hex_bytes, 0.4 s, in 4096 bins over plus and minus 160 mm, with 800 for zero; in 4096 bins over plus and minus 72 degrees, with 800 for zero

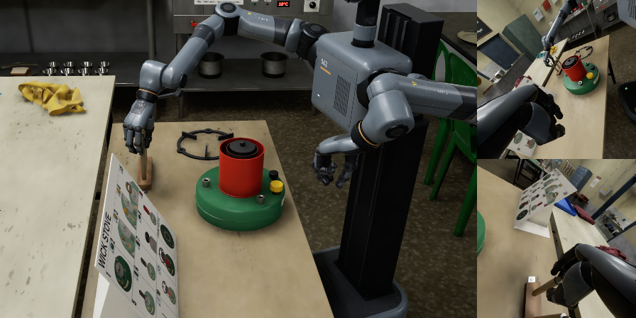R -257 840 1488, 1 100 1, -45 1 -89, 24, tips 17 26 123, 25 66 125, 6 67 125, -13 40 67. L 232 661 1054, -1 100 0, 80 1 -60, 10, tips 16 -34 124, 25 -60 125, 6 -59 125, -13 -40 66. Camera 976, 2 51 86, 100 -4 0

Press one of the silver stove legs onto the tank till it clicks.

8027FF810800800800EC280185780A7F678B80280078B801800800800800800800800800800E63800800800800800800800800800800800800
